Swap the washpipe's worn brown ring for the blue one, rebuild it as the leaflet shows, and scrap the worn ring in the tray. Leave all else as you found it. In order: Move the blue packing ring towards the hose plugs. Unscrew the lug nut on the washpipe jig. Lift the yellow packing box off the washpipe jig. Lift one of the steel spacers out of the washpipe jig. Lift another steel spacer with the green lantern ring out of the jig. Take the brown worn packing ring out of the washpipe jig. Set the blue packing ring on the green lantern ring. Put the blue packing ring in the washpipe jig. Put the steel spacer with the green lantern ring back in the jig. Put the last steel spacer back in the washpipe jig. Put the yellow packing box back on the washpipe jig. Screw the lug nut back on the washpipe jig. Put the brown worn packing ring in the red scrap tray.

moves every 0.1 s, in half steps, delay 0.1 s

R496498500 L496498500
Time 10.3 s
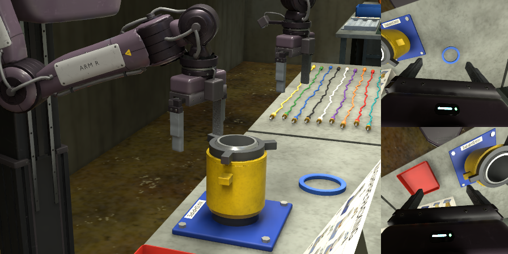C517 R504585502500600500564500577110e419560514 L564580589500600500563500577110e530466640

B501501505
B502503519
L499498502 B505506536
B507508551
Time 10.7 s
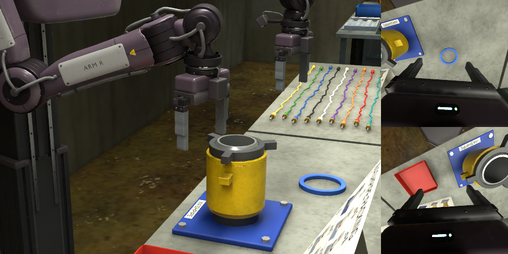C517 R507585505500600500561500580110e421560514 L564579595500600500560500580110e529466643

B508510560
R501500503 B508511563
B507510559
B506508550
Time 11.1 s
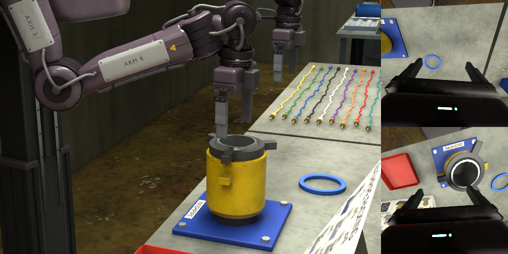C517 R524585524499600500545500589110e436560517 L563580623499600500545501589110e520466662

B504506537
B502503519
hold
hold
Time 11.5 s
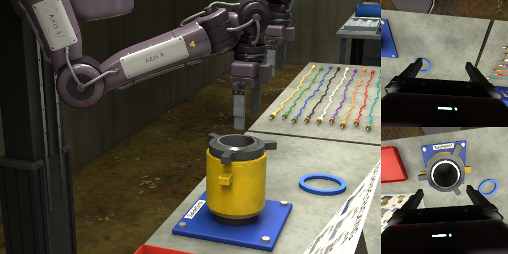C517 R530585535500600500537501593110e445560520 L560580637500600499537501593110e512466674

hold
hold
hold
hold
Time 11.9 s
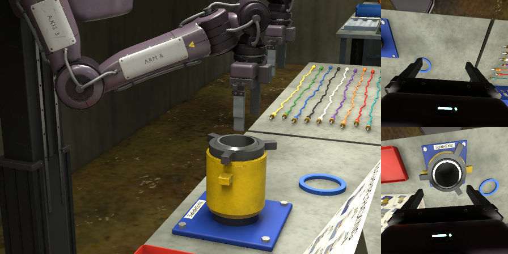C517 R530585534500600500537500593110e445560520 L560579636500600500537500593110e513466674

hold
hold
hold
R500498496499500497475
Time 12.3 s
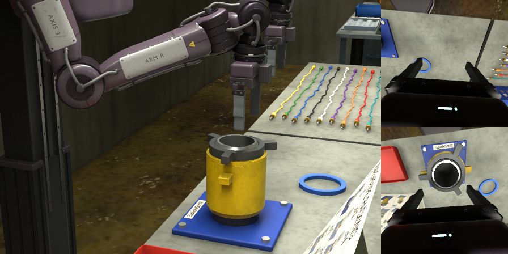C517 R530585534500600500537500593110e446560520 L560580636500600500537500593110e513466674

R511494488496496491500
R527488474491492482500
R550480456485488469500
R566472444480482460500
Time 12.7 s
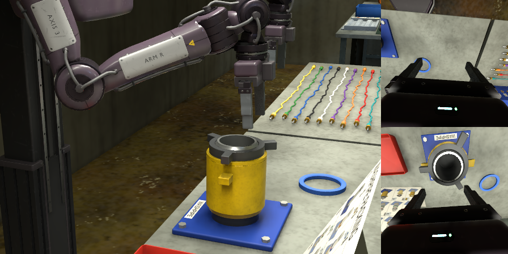C517 R535583530510599495533501594090e446560518 L560580636500600500537500593110e513466674

R576462438478476452500
R579450440475470448500
R575438449475464448500
R569430460478458448500
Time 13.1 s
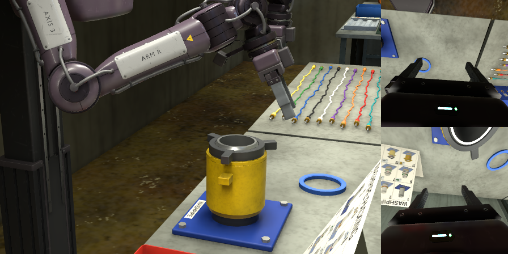C517 R552574518546587484516510598085e446559503 L560580636500600500537500593110e513466674

R554428474480452453500
R539430487481446458500
R518436500482442466500e479512523
R495446509484440474500e490514545
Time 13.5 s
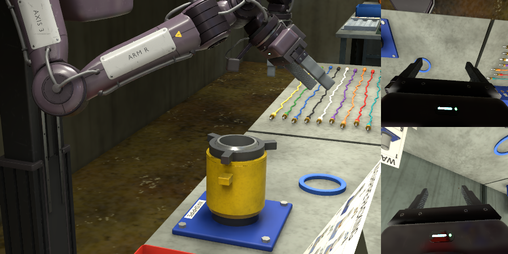C517 R564559513576565496483525595085e442558496 L560580636500600500537500593110e513466674

R473464508488444485500e508512565
R458480507489450494500e525502538
R447490506493454501500e532486478
R436498500495456509500e524474425
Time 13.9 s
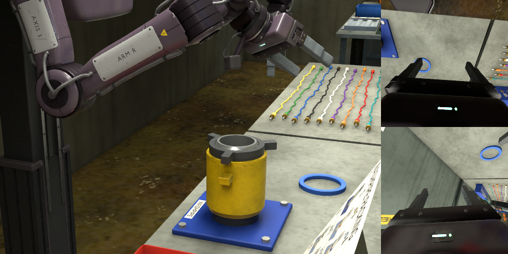C517 R558552516578558522450537578085e442560505 L560580636500600500537500593110e513466674

R427504493495460513500e504458373
R419506487495464518500e481436339
R408508481497466523500e467414336
R401508477499470527500e462400358
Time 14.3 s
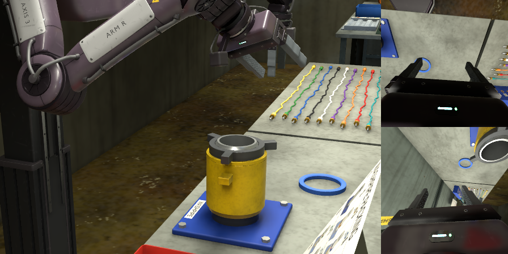C517 R542553514562567541426533559085e441552481 L560580636500600500537500593110e513466674

R394506473499474531500e458394383
R391502472500476534500e457392405
R394498469503482533500e457398427
R406496468502486530500e461410445
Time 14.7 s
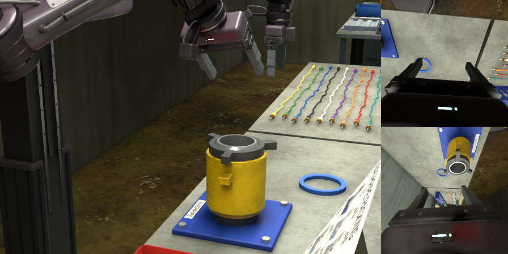C517 R519554509537578551411515542085e431530455 L560579636500600500537500593110e513466674

R429496476501490523500e473434465
R454498485501494514500e484458483
R477500492501498507500
hold
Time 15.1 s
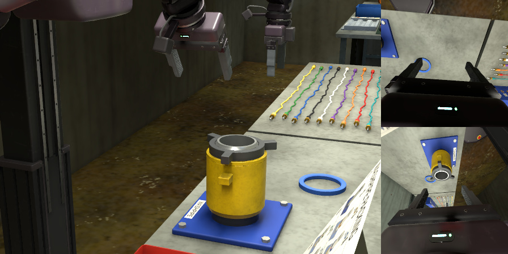C517 R506553504522582553407501537085e424515446 L560579636500600500537500593110e513466674

hold
hold
hold
hold
R496498500
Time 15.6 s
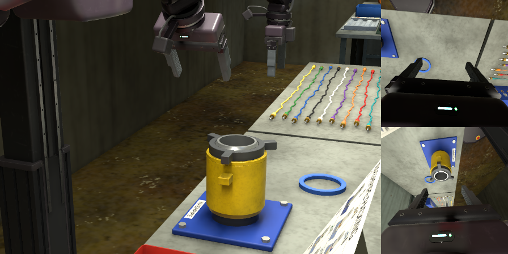C517 R506553504521582553407500537085e423514446 L560580636500600500537500593110e513466674

R494498499
R496498500
hold
hold
hold
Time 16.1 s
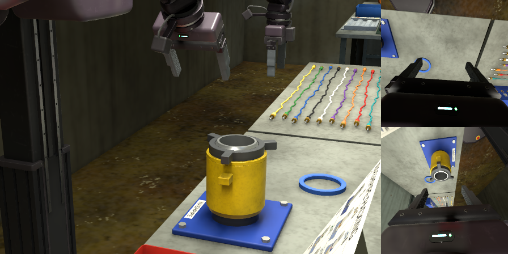C517 R506553504521582553407500537085e423514446 L560580636500600500537500593110e513466674

hold
L496496503
L495494504498502499500
L494490508496504498500
L493488510496506500500
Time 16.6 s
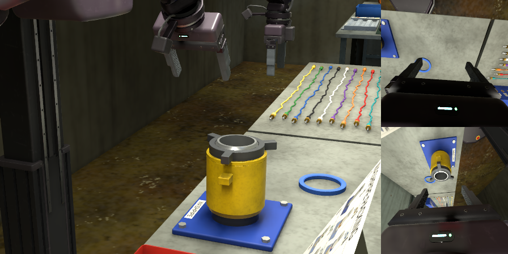C517 R506553504521582553407500537085e423514446 L560579636500600499538501593110e512466675

L492488511496506500500
L491486509494508499500
L486486506492510498500
L481488501491514500500
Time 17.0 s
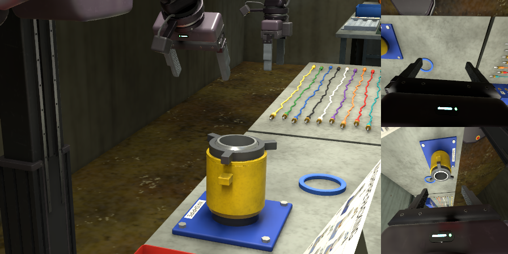C517 R506553504521582553407500537085e423514446 L559576638500600494543505590110e507467679

L480488494488516501500
L480490487487518500500e474530524
L478490477483522498500e474538523
L475492466481526497500e479542518
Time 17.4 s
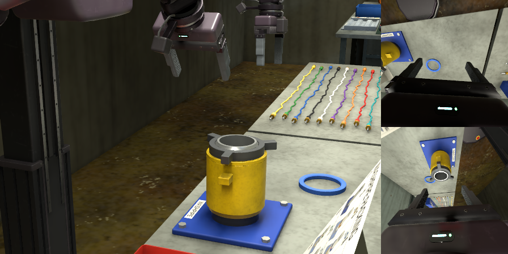C517 R506553504521582553407500537085e423514446 L555574636499599485554513583110e501473685

L474490455481528497500e482546517
L473490445480532496500e487556511
L474488434478536495500e494558506
L476484426477538492500e501560503
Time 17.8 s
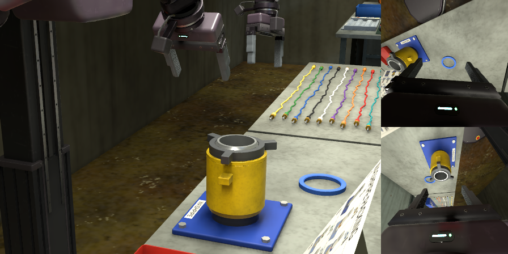C517 R506553504521582553407500537085e423514446 L550573625497595470572523565110e496482689

L474482421478540491500e508564497
L473478418479544489500e512564490
L474470412478548486500e519560485
L473468414480546487500e530552477
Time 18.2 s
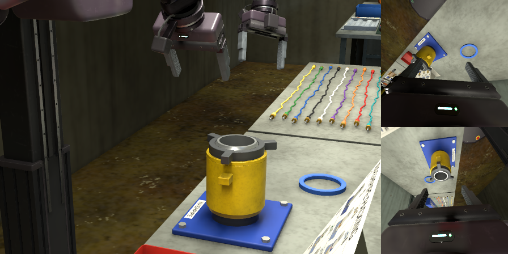C517 R506553504521582553407500537085e423514446 L546568608492590456591525534110e497494689

L475468419482544486500e531544476
L476466426483542484500e533538472
L475468432485540485500e533532472
L474470441487538486500e533524472
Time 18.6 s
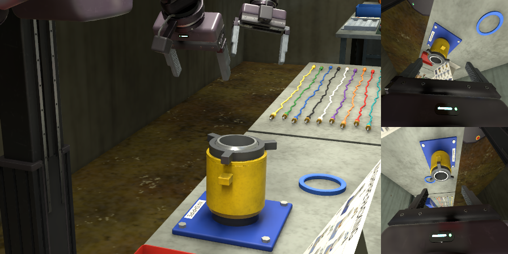C517 R506553504521582553407500537085e423514446 L541562590485585449599517500110e503503684

L477472449490536485500e530520473
L478474457491532486500e526516476
L480478465492526489500e526510476
L484482474494520490500e522504480
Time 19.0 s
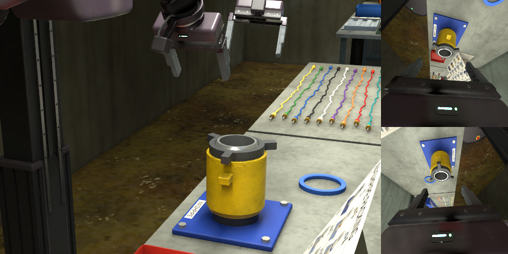C517 R506553504521582553407500537085e423514446 L536556579480582447596505473110e509507678

L488486480495516493500
L490490488497510496500
hold
hold
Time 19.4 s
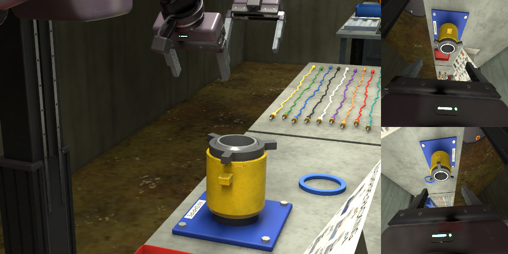C517 R506553504521582553407500537085e423514446 L534553575479582447593500463110e512507676

hold
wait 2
L496498503
hold
L495498502
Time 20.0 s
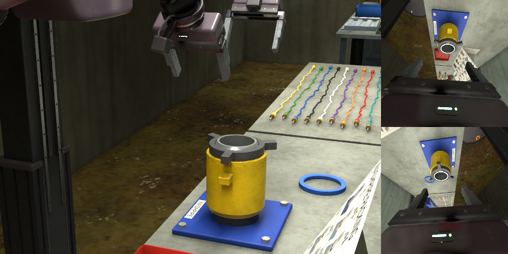C517 R506553504521582553407500537085e423514446 L534553576479582447593500463110e512507676

hold
hold
hold
R497506501e506510501 L497506501e504508497
R497520501e506524501 L497520501e504522497
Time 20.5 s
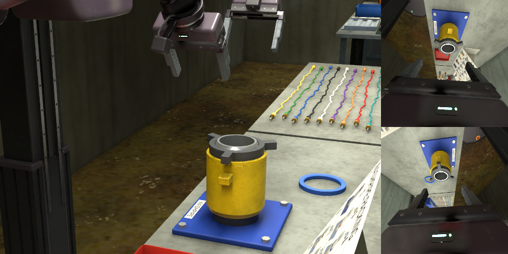C517 R506553504521582553407500537085e423514446 L534553576479582447593500463110e512507676

R497534501e504538500 L497534501e504538497
R497546501e504546502 L499546502e502548496
R497554501e501548503 L500554500e502548496
R497548501e504544502 L497548501e502544496
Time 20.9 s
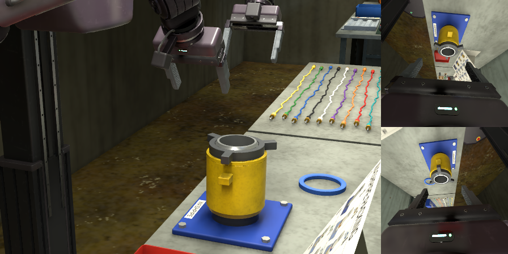C517 R505561504521582553407500537085e423521446 L534561576479582447593500463110e512514676

R497540501e504542500 L497538501e502542496
R496536500e504542500 L497536501e502542496
R496538500e504542500 L497540501e502544496
R497540501e506542501 L497540501e502544496
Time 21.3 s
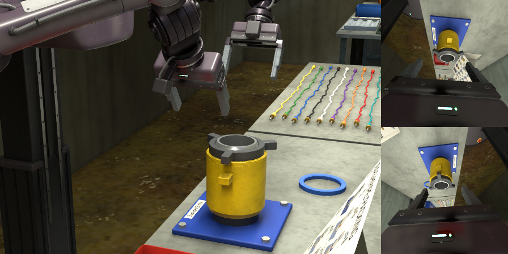C517 R505571504521582553407500537085e423530446 L534571576479582447593500463110e512523676

R499538502e506542501 L497536501e504542497
R497538501e506542501 L497538501e504542497
R497534501e506542501 L497534501e504542497
R497522501e507536499 L497522501e505536496
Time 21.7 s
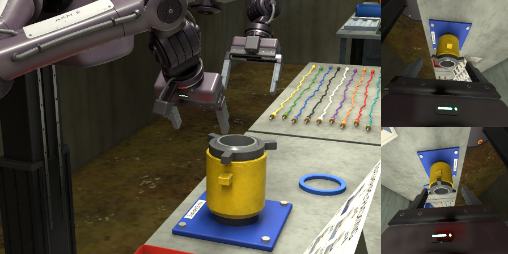C517 R506580504521582553407500537085e423539446 L534580576479582447593500463110e512532676

Le505520496
L497500501
hold
hold
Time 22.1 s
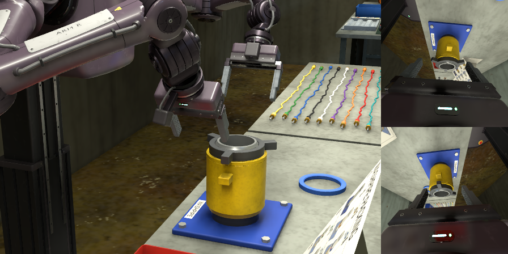C517 R506582504521582553407500537085e423543446 L534582576479582447593500463110e512536676

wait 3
R497500501
hold
hold
L515506506505494498460e507496495
L537514511510486498460e514490491
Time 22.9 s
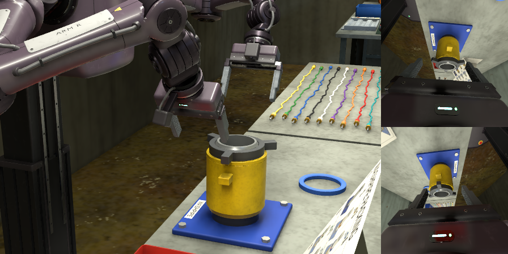C517 R505583504521582553407500537085e423543446 L534583576479582447593500463110e512536676

L556520514514478499460e518490487
L567524515517472498460e523486483
L570524517520470497460e528484476
L571524520520472497460e530484473
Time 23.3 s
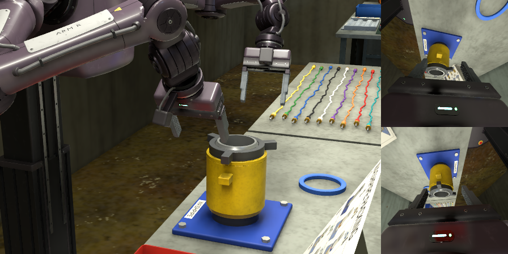C517 R506583504521582553407500537085e423543446 L546587578487587453598502478078e516534673

L567526519518472496471e527484474
L563528518518474496500e528480472
L555534516515476497500e526482473
L549538515513480498500e523488474
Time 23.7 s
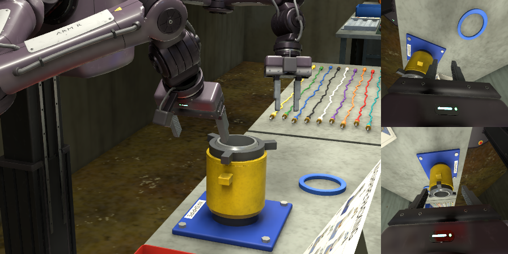C517 R505583504521582553407500537085e423543446 L561593582498593464600502499034e522529668

L541550513513482498500e518502475
L534560509511486497500e517514473
L520576509507490499500
L513586505503494499500
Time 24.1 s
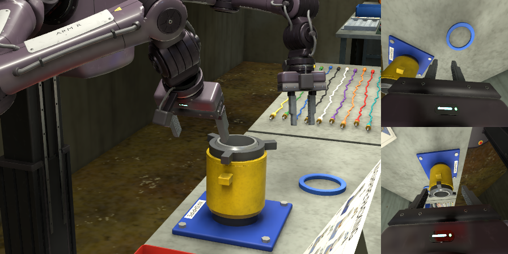C517 R505583504521582553407500537085e423543446 L571604585503596473599500513034e526529663

L505588503
L499582502
L497562501
L497538501
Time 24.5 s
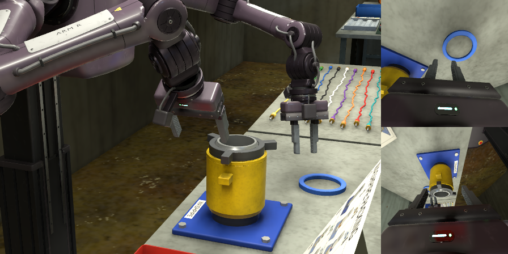C517 R506583504521582553407500537085e423543446 L573623585504597474599500516034e526536659

L497518501
hold
hold
hold
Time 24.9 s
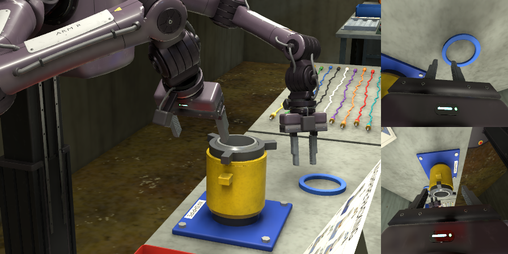C517 R505583504521582553407500537085e423543446 L573629585504597474599500516034e526538659

hold
hold
L498498499
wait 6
L496512498501498498500
L496528498
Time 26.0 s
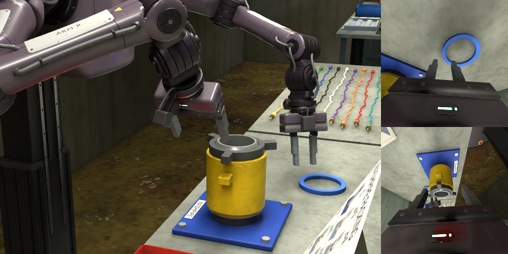C517 R505583504521582553407500537085e423543446 L573629585504597474599500516034e526538659

L496538500
L496538500
L496534498500500500500
L497532501
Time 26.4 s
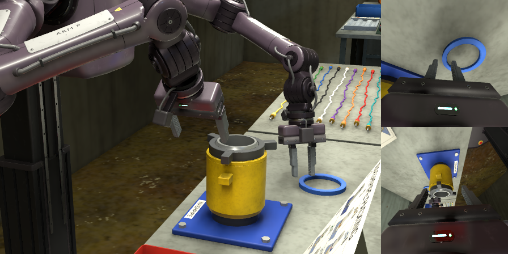C517 R506583504521582553407500537085e423543446 L573637585505597475599499516034e526541657

L497528501
L497522501
hold
L499502502
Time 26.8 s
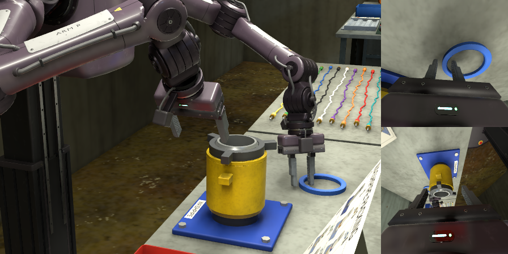C517 R505583504521582553407500537085e423543446 L572643585505597475599500517034e526544655

hold
hold
L497498501500500500466
hold
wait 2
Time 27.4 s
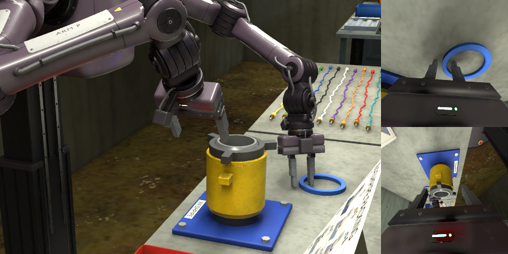C517 R505583504521582553407500537085e423543446 L572643585505597475599500517027e526544655

hold
hold
hold
hold
L497478501
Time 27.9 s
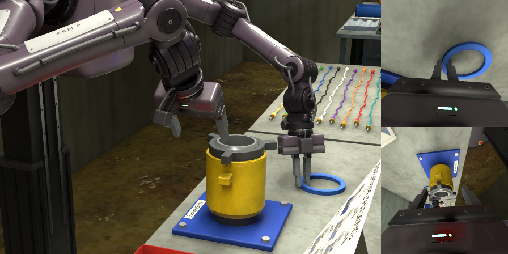C517 R505583504521582553407500537085e423543446 L572643585505597475599500517013e526544655

L498458504
L498450512
L494456524
L495470545499500502500
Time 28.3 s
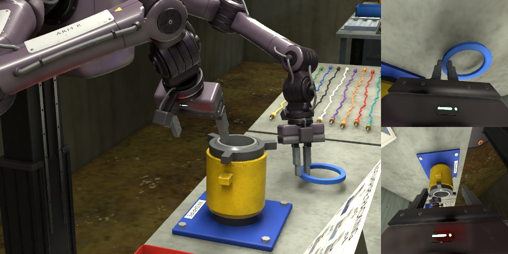C517 R505583504521582553407500537085e423543446 L572635587505597475599499517013e525542658

L492486566
L490496587
L490498601
L490498605
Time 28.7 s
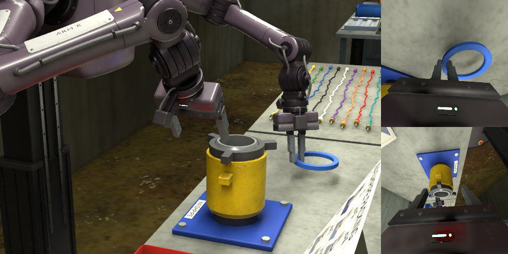C517 R506583504521582553407500537085e423543446 L571633602504597475599500517013e520537667

L489500607
L489498607
L490498605
L488498604
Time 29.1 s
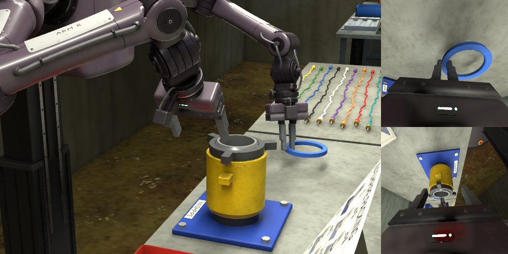C517 R505583504521582553407500537085e423543446 L569633626504597474599500517013e511532678

L489498603
L490498592
L490502574
L493514551
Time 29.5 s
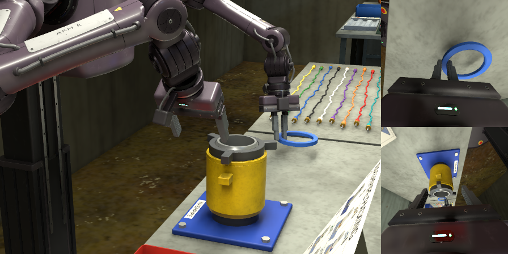C517 R505583505521582553407500537085e423543446 L567633647504597474599500517013e503527685

L495526531
L498534512
L499536502501500498500
L496530498
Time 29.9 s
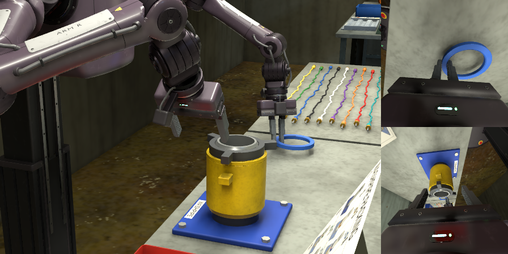C517 R506583504521582553407500537085e423543446 L567639653504597474599501517013e503528685

L496520498501500498521
hold
L496500498500500500500
hold
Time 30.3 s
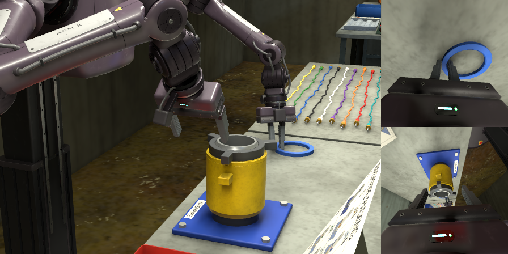C517 R506583505521582553407500537085e423543446 L566643653504597475599500516024e504530683

L498498499
hold
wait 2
L498476499
L498452499
